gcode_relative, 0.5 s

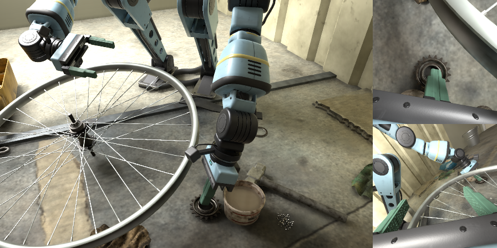R 378 -93 257, -11 99 -7, 94 8 -32, 110. L 555 282 27, 28 -21 -94, -84 -53 -14, 0. Camera 1023 417 619, -74 -29 -60, -37 93 0

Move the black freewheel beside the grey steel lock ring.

T2 G91 G1 X-2.3 Y-1.2 Z1.3 A-0.5 B0.4 C-0.3 S10.0
